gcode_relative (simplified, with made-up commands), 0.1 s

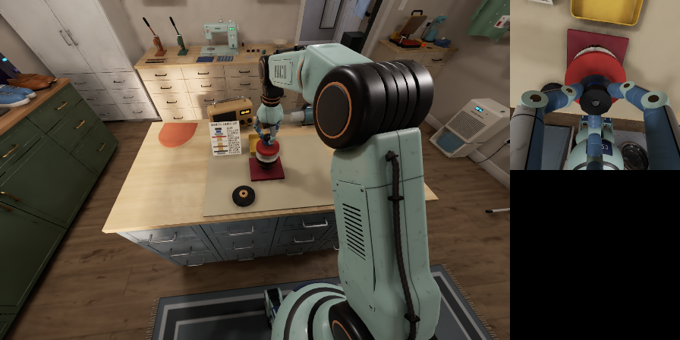R 572 90 216, 0 0 -100, -38 -92 0, 34, tips 0 -24 147, 22 13 146, -22 12 146. Base. Head -6 51. Camera 46 202 667, 62 -7 -78, -11 -99 0

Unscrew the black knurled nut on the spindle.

G91 G1 X-0.1 Y0.0 Z-0.8 A0.0 B0.0 C12.0 S18.9
M100 (thumb) 0.0 1.1 -1.0
M100 (index) -1.0 -1.0 -1.0
M100 (middle) 1.0 -1.0 -1.0
